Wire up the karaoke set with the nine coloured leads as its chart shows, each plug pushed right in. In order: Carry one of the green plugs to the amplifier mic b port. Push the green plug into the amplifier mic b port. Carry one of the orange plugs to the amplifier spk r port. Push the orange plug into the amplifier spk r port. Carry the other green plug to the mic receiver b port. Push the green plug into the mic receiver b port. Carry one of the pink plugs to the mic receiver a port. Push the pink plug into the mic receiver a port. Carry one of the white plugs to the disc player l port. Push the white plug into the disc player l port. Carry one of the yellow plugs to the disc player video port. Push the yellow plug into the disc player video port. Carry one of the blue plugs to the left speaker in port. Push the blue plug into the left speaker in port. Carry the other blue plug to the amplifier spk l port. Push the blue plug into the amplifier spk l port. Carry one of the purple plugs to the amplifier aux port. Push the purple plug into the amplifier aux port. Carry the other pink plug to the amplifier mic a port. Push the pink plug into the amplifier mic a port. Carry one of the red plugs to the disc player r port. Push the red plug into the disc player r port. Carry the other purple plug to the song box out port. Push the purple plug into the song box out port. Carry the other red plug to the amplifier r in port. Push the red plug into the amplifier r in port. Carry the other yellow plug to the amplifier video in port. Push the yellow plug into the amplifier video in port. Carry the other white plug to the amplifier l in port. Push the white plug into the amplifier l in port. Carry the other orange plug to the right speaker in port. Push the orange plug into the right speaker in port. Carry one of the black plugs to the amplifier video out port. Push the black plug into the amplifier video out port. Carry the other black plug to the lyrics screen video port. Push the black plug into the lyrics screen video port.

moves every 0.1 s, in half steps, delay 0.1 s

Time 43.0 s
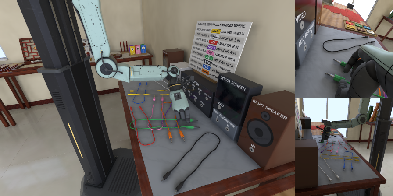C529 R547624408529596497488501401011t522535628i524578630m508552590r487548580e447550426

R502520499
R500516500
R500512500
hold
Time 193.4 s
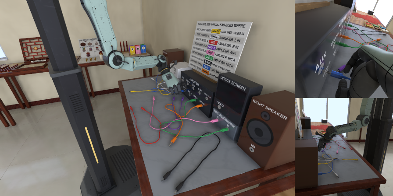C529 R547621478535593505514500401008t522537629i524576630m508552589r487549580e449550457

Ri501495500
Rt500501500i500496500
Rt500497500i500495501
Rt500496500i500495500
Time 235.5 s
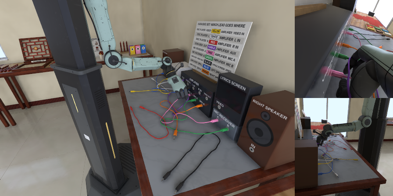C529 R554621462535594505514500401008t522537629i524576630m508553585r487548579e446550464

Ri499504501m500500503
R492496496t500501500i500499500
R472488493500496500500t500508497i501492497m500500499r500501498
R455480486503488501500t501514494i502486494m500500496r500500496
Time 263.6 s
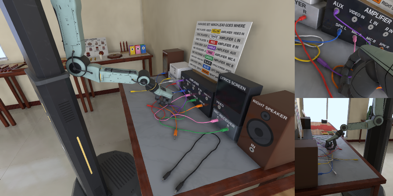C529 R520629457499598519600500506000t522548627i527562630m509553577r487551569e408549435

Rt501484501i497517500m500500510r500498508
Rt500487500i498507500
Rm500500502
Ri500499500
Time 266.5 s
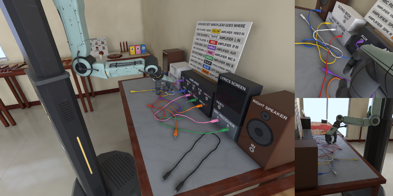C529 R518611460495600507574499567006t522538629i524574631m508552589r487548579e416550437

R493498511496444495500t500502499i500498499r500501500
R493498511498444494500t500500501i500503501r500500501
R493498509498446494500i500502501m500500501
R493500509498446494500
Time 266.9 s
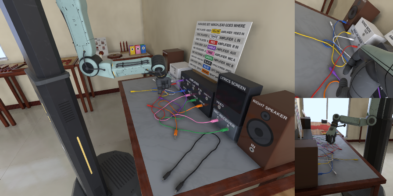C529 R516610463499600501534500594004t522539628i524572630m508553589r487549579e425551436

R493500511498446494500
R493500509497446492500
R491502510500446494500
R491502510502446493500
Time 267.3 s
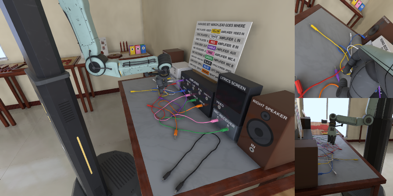C529 R515610465505600500492500600005t522539629i524573631m508553590r487549579e433550436

R493500509502446493500
R492502507502446495500
R494506506502450495500
R492512507502456495500
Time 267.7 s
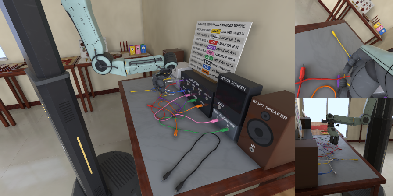C529 R513610467510599505452500588005t522539629i524573631m508553590r487549579e440549437

R494520506503464497500
R496530506504470499500
R499534503502482499500
R498530501500492500500
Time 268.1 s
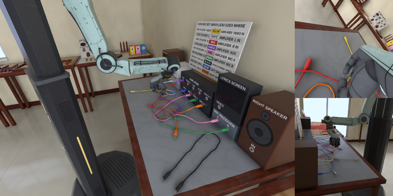C529 R512616468511599510431500572005t522539629i524573631m508553590r487549579e446548438

R498516501
R500504500
R500500500
R500500500
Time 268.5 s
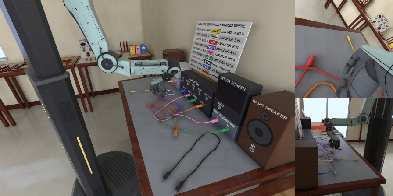C529 R512619468510599510429500571005t522539629i524573631m508553590r487549579e447548438

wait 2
R492502488500514500500
R483506474500530500500
R475510466501540497500
R475514464501542497500
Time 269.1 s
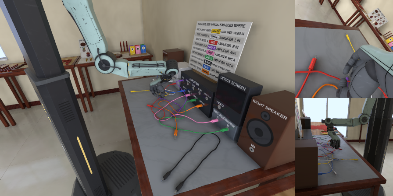C529 R510620466511599509438500578005t522539629i524573631m508553590r487549579e442549437

R479520469500536500500
R483524476500528500500
R491524486500518500500
R495524493498508501500
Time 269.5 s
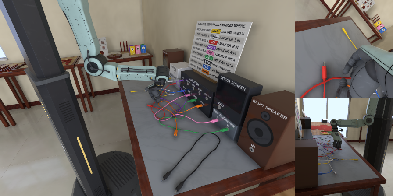C529 R505624459514599506462499592005t522539629i524573631m508553590r487549579e430550436

R497520497
R497514499499500498500
R500506500
R500502500500500500500
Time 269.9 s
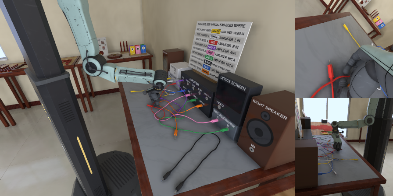C529 R505628458514599505465500594005t522539629i524573631m508553590r487549579e429550436

hold
hold
Rt500504500i500497500
Rt500505500i500495500
Rt500505500
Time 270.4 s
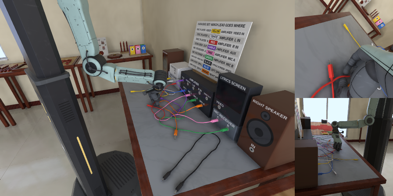C529 R505628458514599505465500594002t522541629i524572630m508553590r487549579e429550436

R500500500t500503500i501496500
Rt500503500i501496501
Rt500503500i501496501
Rt500504500i500495500
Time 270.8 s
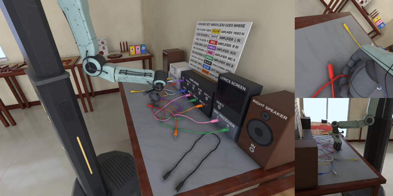C529 R505628458514599505465500594000t523545629i525567631m508553590r487549579e429550436

Rt500505500i500495500
Ri500495499
Rt500504497i501495498m500500499
Rt501512492i502488493m500500497r500500497
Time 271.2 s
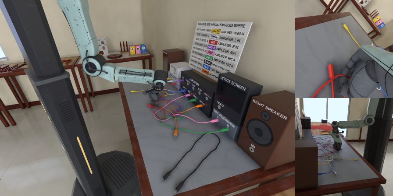C529 R505628458514599505465500594000t523547630i525565632m508553590r487549579e429550436

R500502500t503519488i504482488m500499496
R500500500t503521487i505481487m500500496r500500496
R500498500i504482488m500500496r500500497
Rt501516491i503485492m500500496r500500497
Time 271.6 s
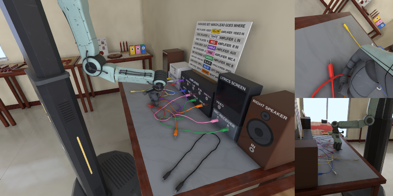C529 R505628458514599505465500594000t524548628i525563630m508552585r487549575e429550436

Rt500511494i502489495m500500496r500500497
Rt500509495i502492496m500500496r500501497
R500492500t500509495m500500496r500501497
R498478501i500491495m500500496r500501497
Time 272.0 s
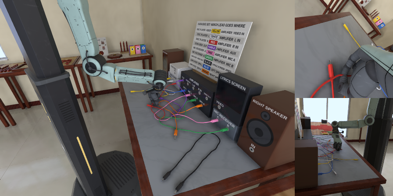C529 R505628458514599505465500594000t524548629i527563630m508553580r487549572e429550436

R488466502500494500500r500501497
R475460507500486500500m500501498
R461466509500480500500t501511495i502490495m500502499r500501498
R445482513500472500500t501513493i502489493r500501499
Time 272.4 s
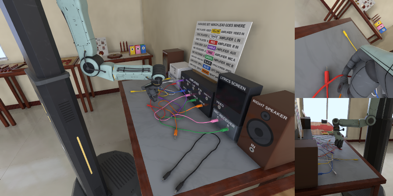C529 R501620459515599506459500591000t523548629i525563630m508553576r487551568e426550436

R440500515501468502500t501514492i503487492
R443512512501470502500t502516490i502485490
R451522506501476502500t503517489i500483489
R463530498501484502500t505519488i504482488
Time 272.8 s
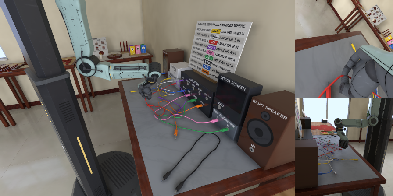C529 R490620463513599509440501580000t520549628i525563630m508554576r487551567e420551436

R473532495501492502500
R481528494t508519489i503484489
R483522493
Ri504484489
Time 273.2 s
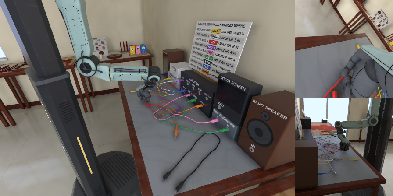C529 R488626464512599509436500577000t515552626i526559629m508554576r487551567e420550436

hold
hold
Rt511518490
hold
hold
Ri504484489
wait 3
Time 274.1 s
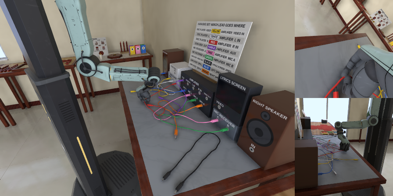C529 R488627463512599509436500577000t514552627i526559629m508554576r487551567e420550436

R497498499500500500500
hold
hold
hold
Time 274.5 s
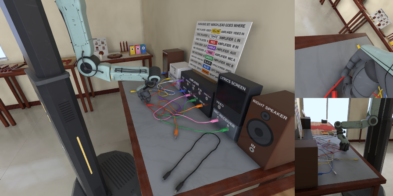C529 R488627464512599509436500577000t514552627i526558629m508554576r487551567e421551436

hold
R499500498500500500500
hold
R495500498
hold
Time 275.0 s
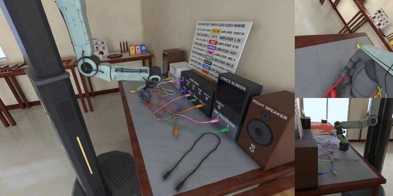C529 R489626464511599509436501577000t515552627i526558629m508554576r487551567e422551436

hold
hold
R499500498
hold
R497500499
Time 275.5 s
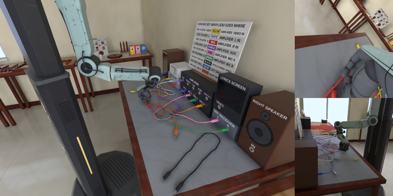C529 R489626464512599509436501577000t515552627i526558629m508554576r487551567e422551436

hold
hold
Rt510514492i503489491m500499501r500500501
Rt508498500i500504498m500501504r500498506
Rt504485502i498517501m500499511r500500508
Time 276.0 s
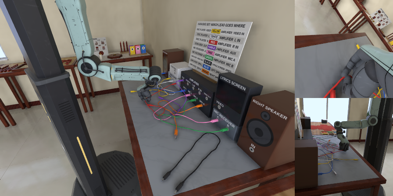C529 R489626465512599509436501577000t515552627i526559629m508554577r487551568e422551436

Rt507480502i497518501m500499507r500498510
Rt509478504i497523503
Rt507485501i499511501m500500503r500498504
Rt505491500i500504501m500499505
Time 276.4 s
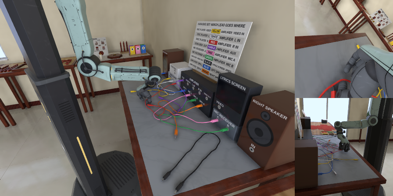C529 R488626464511599509436500577013t521533629i523578630m508553585r487549578e422551436

Ri500499500
Rt501499500
Rt500501500
Rt499503500
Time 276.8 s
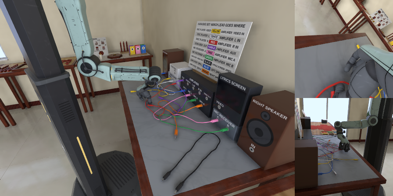C529 R489626464512599509436501577023t525525629i523582630m508552590r487548580e422551436

Rt499504499
R497490499t498504499
R494478496t498504499
R494470496
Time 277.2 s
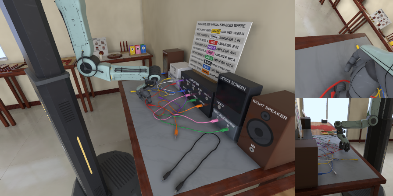C529 R488625464512599509436501577019t523529628i523582630m508552590r487548580e421551436

R497466499t499503500
R498464501
R500464500
R500474500t501501500
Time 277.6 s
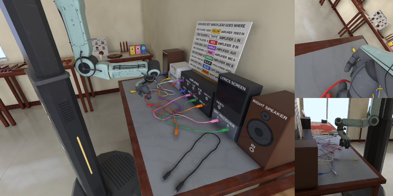C529 R488617464512599509436501577016t521532628i523582630m508552590r487548580e419550436

hold
hold
Rt501500500
Rt502499500i500501500
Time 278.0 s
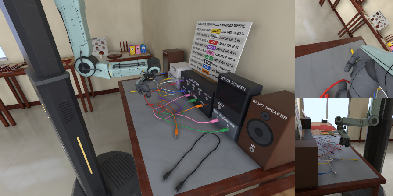C529 R488615464512599509436500577015t521532628i523582630m508552590r487548580e419550436

R496504501t501494501i499504500
R494512502t501489503i499507500
R493516505t499485505i498510504
R496516506t495483511i497510510
R496518506t496484513i498509514
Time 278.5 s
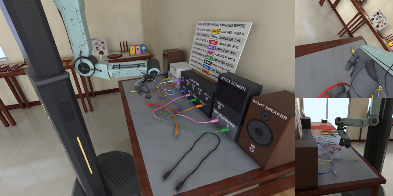C529 R487617464511599509436500577026t522524630i522587631m508552590r487548580e419550436

R495518504t498491513i499506514
R495516504t502500508
R496516506t503505504i500503504
R496516506t501503501
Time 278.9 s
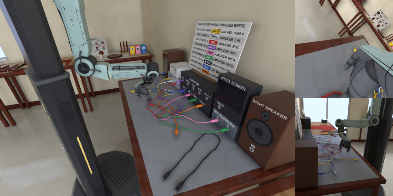C529 R486621465512599509436500577050t519507647i520600649m508552590r487548580e418550436

R492524507t500504501
R493524505t503506500
R497522503t505508501
Rt507510501
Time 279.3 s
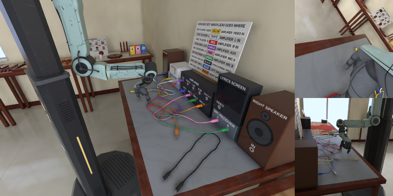C529 R485622466515599507437504577053t515505648i519601650m508552590r487548580e416550436

R499520503t508510501
Rt508511501
R499520503507498508500t508512501
Rt508513501
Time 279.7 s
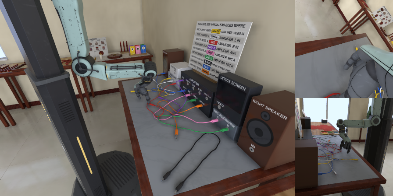C529 R485622466516599506437505577052t517505648i519601650m508552590r487548580e415550436

Rt508514501
R496520501t507511501i500499499
R498498501505502507500t503508499i500496493
R503468501501504504500t503510493i501493487
R518448502499516504500t500509485i502492484
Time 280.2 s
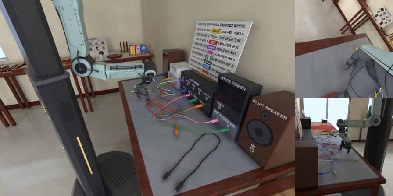C529 R485621466516599506437505578045t521511648i520599648m508552590r487548580e415550436

R530446500497532510500t500508483i502491488
R540462501496544514500t501507488i502491494
R547480502497548516500t501508494i502490498
R550492504497552516500t500509498i501490500
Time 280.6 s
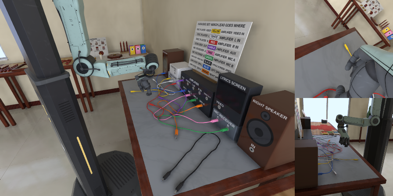C529 R491611466511599501455504589027t522523631i522587631m508552590r487548580e418550436

R549496502497552516500t500508499i500495500
R547498501500552517500i500496500
R547500501502552516500t500505500
R547500502503552514500t501498499i501496498m500500499
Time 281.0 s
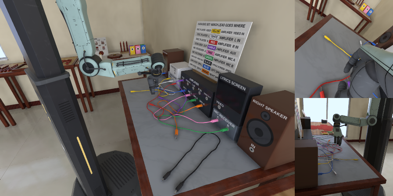C529 R501610466496600497494502600014t522533629i523578631m508552590r487548580e425551436

R547500502505552513500t500497500i500499500m500501500
R547502501507552514500t501500500
R547502501507550514500t500503501
R542504500508548512500t500504500
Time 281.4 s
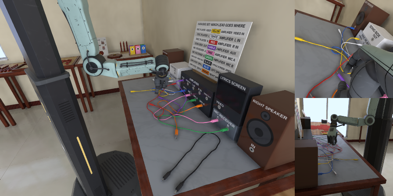C529 R512610467484599505534501594013t522532629i523576631m508553589r487548580e430550436

R540508501507544508500t500505498i501494497m500500499r500500499
R532518501506536506500t499500500i500500499m499500500
R523532500506530504500t500500501i500502500r500500501
R515538501505520502500t500500501i500503502m500500501r500500501
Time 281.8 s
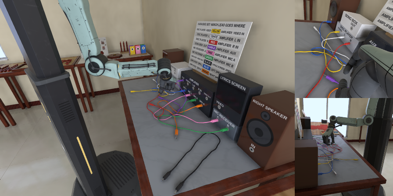C529 R521612468478596517563500578007t522537628i524573629m508553589r487548579e432550436

R506534500502508499500i500501501
R502522499499502498500
R498510501
R498502501
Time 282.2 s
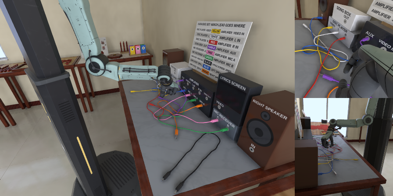C529 R523619468479595521570500571009t522537629i524576631m508553590r487548580e433550436

hold
hold
R491504510
R481510519
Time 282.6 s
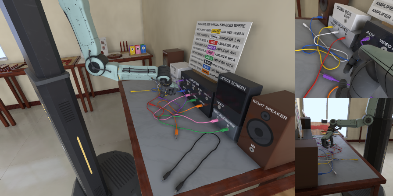C529 R523619468479596521570499572009t522537629i524576631m508553590r487548580e433550436

R477514525500498500500
R477518525
R481522519500498500500
R488524513
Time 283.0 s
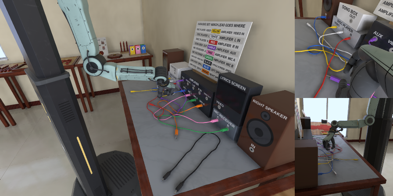C529 R518622473479596521569500572009t522537629i524576631m508553590r487548580e429550436

R494524506
R497522503
R499516503
R500510500
